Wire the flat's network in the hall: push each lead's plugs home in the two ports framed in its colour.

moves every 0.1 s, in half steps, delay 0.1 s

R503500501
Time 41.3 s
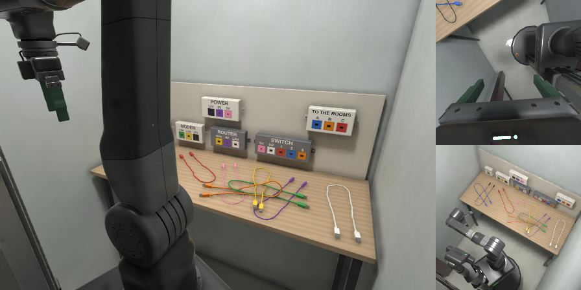C523 R406539390500600500567500425110e479466334

B502503504
B509512515
B517524530
B524535543
B528542553
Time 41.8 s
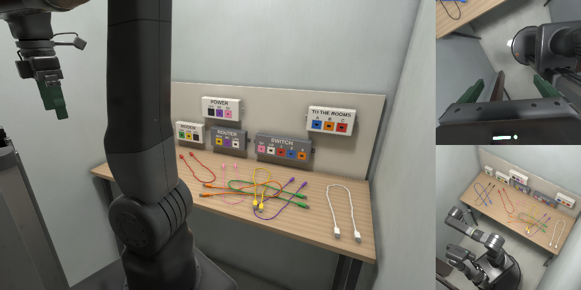C523 R400539396500600500573500431110e477466347

B531547559
B532549560
B531547558
B527541552
R503498496 B522533543
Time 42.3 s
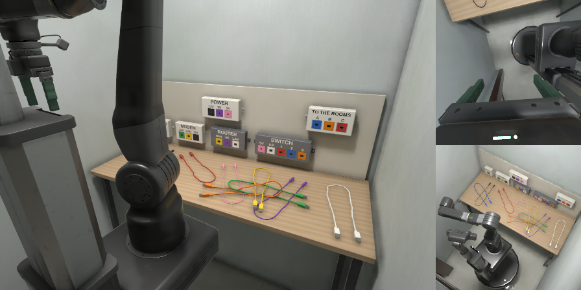C523 R380539412500600500586500449110e466466381

B516523530
B508511515
hold
hold
hold
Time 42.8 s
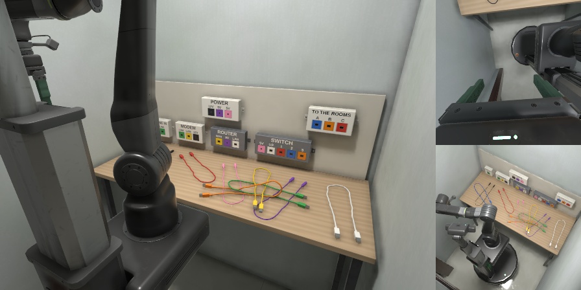C523 R375538414500600500589500454110e463466388

hold
hold
hold
hold
R503500501
R503508501e500508500
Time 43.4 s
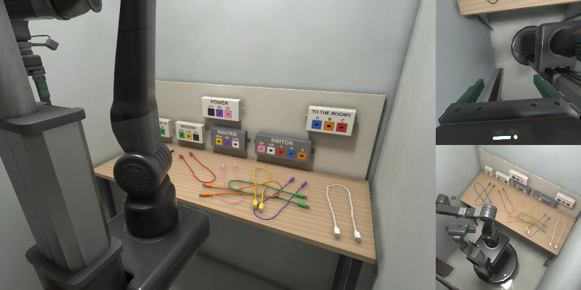C523 R375539414500600500589500454110e462466388

R503520501e500522500
R501534502e500536500
R501544502e498542501
R502554499e498542501
R502548499e500540500
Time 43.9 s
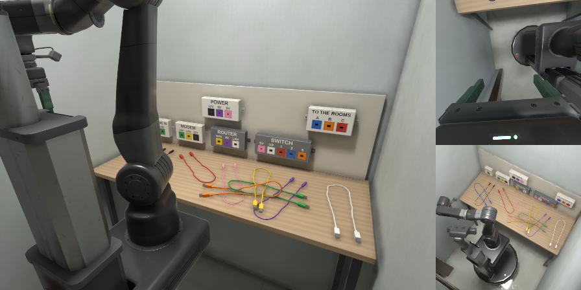C523 R375549414500600500589500454110e462475388

R503540501e500540500
R503536501e500540500
R503538501e500540500
R503540501e500540500
R503540501e500540500
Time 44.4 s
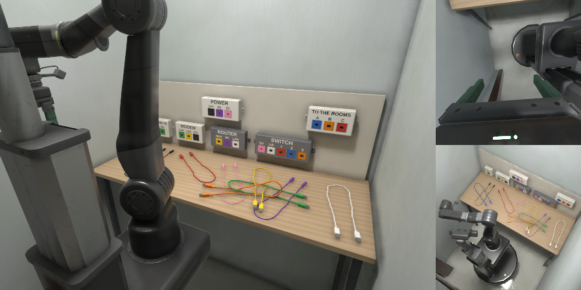C523 R375561414500600500589500454110e462486388

R503538501e500540500
R503536501e500540500
R501534502e500540500
R501526502e502540499
R502514499e502524499
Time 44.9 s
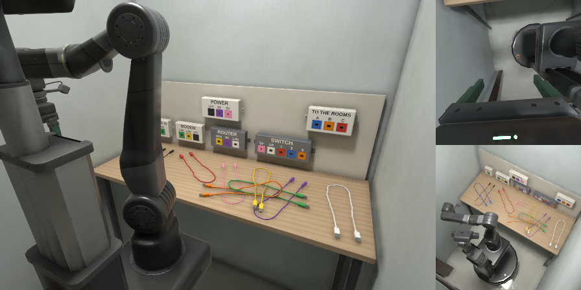C523 R375571415500600500589500454110e462497388

R502502499
hold
hold
hold
R519504514500498500460
R542510529502498499460
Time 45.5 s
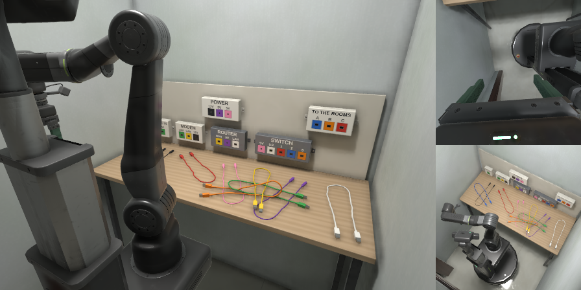C523 R375571415500600500589500454110e463498388

R569516546502498499460
R592520561503496498500
R604522567505494497460
R607524568505494497460
R606526567505494497469
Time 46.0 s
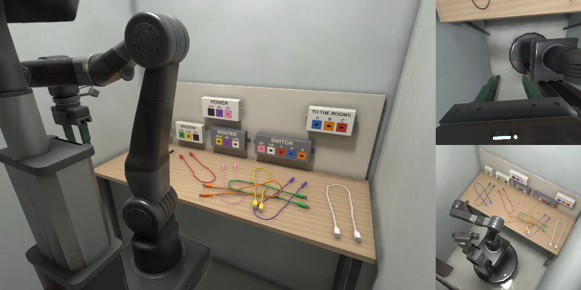C523 R397576430501600502591500458043e475500380

R609528563505492497500
R610528562505492497500
R609528560507494496500
R611528559507494496500
R612530556505492497500
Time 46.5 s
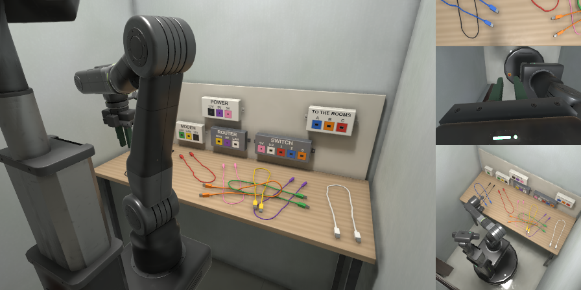C523 R427584446502600507593500464022e472502366

R611530555505492497500
R613530554507494496500
R615532550507494496500
R616534547507492496500
R615534545507492496500
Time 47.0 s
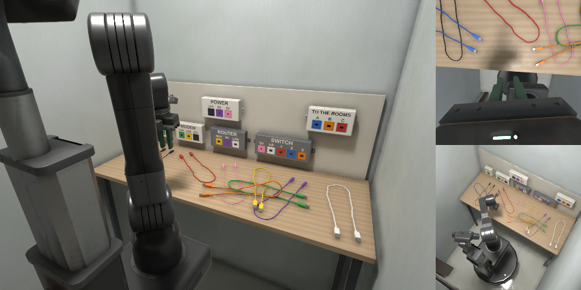C523 R458593460503599512595501470022e456500369

R618534542507492496500
R618534539507492496500
R619534536507492496500
R619536532507492496500
R620538526507490496500
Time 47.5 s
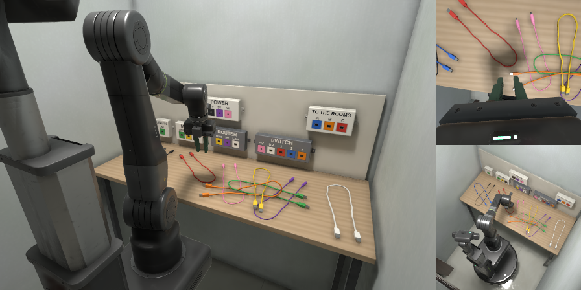C523 R490602471503598518597501478022e454498391

R619540520507490496500
R619540516507492496500
R620542509508490498500
R616544499508490498500
R599550493507492496500
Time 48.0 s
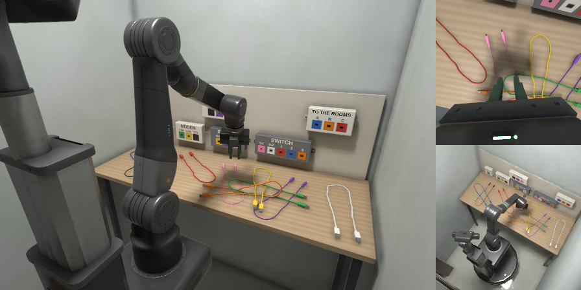C523 R523613475502597525599501487022e469501411

R573554491505494497500
R541548495
R514536497
R502520499
hold
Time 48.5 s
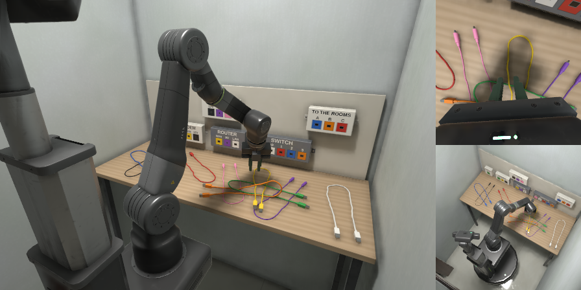C523 R537626473502596528600500491022e480505419

hold
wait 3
R498498497
hold
R497498499
hold
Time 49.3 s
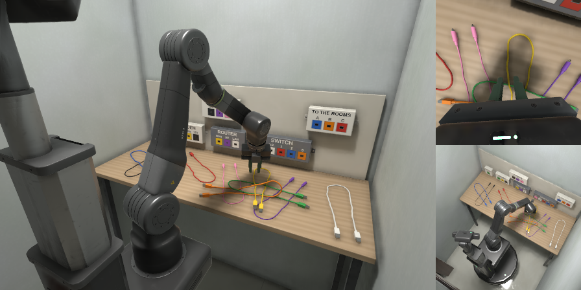C523 R537626473503596528600500491022e480505419

hold
R498508505
R499520514
R500530521
R501536518
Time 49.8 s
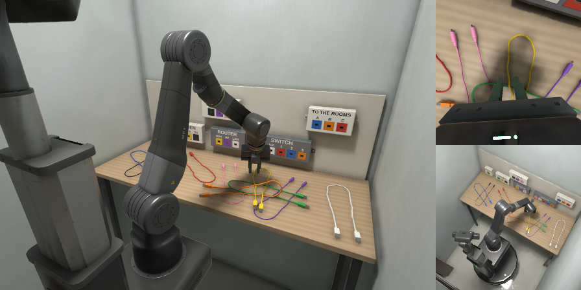C523 R537629475503596528600500491022e482507422

R499536510
R499530503
R500522500
R499516498
hold
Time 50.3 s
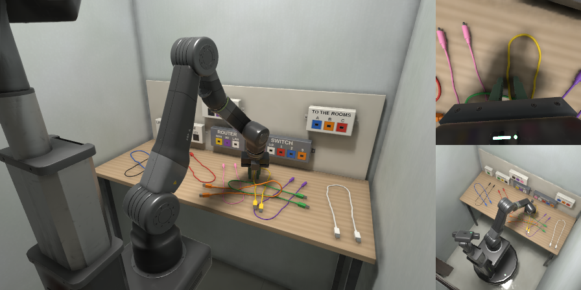C523 R537637478503596528600500491022e486510428

hold
R497500499500498500478
hold
hold
hold
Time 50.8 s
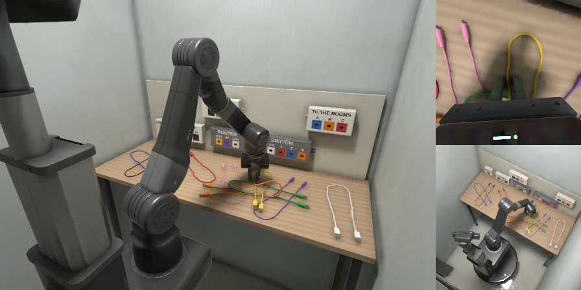C523 R537638478502596528600500491004e486510428

hold
hold
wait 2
R500492504
R502484515
R503480537
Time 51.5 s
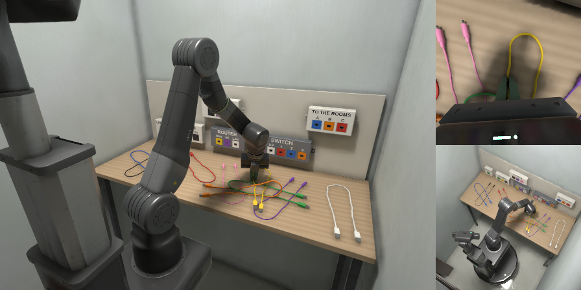C523 R537637478502596528600500491004e485510428

R505482557
R505486566
R504490569502498499500
R494490559502490499500
R480490546503478501500
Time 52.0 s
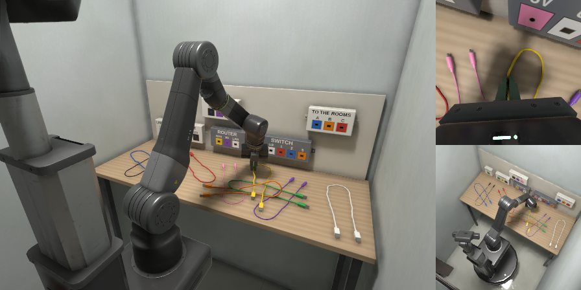C523 R538633495502596528600500493004e485513435

R467490530503468501500
R456490520500460500500
R452490516500456500500
R451492514500456500500
R451492511500456500500
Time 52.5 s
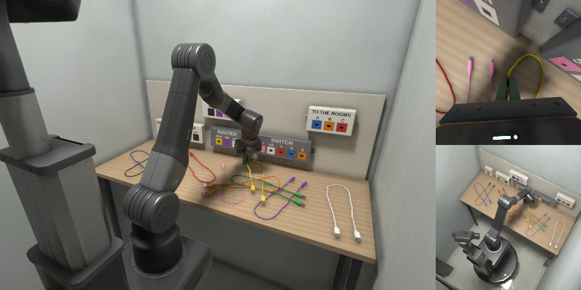C523 R528631502492596528596500528004e482513437

R453494510500456500500
R451496511501456502500
R450496512501456502500
R444498515500458500500
R443502516500460500500
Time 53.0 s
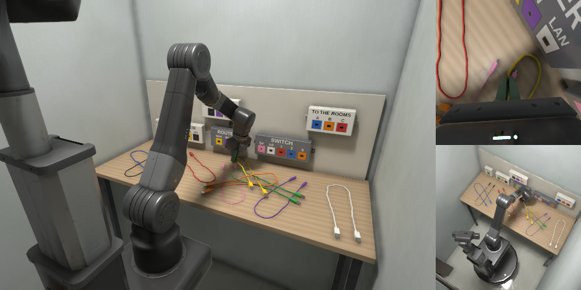C523 R514630506481596522576500565004e479513439

R452504513500468500500
R468504509500480500500
R484502504500490500500
hold
R499498498
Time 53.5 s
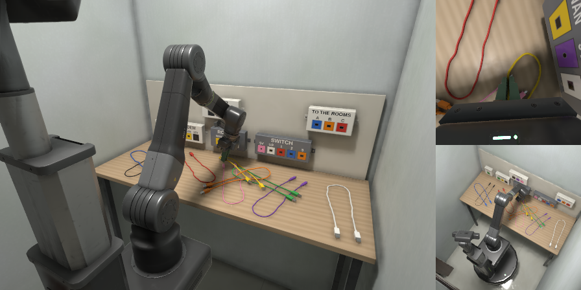C523 R505631509477596517560500580004e476514442

hold
hold
hold
R499488494502502503500
R499476487506506506500
R500460479510510510500
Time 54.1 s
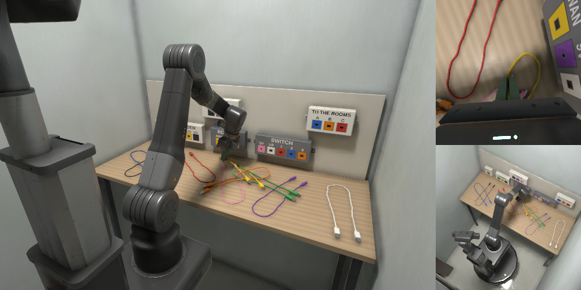C523 R505629508476595520562500578004e476513439

R500446475512512514500
R500440472513514515500
R498440471514514517500
R499440473514514517500
R500440472513514515500
